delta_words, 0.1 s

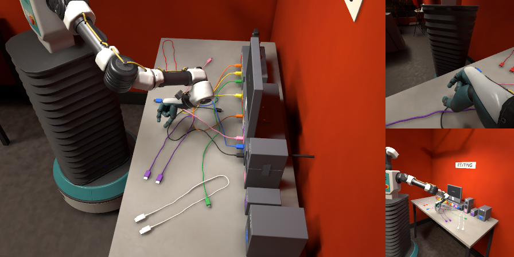R -123 1031 992, -43 82 -38, -65 1 76, 14, tips 15 27 124, 15 68 126, 6 44 74, -10 40 66, -21 39 59. Base. Camera 1089, 0 73 68, 100 0 0

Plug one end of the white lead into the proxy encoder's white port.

R away 1 close 1t500500500i500500500m500500500r500499499l500500500 B497494498
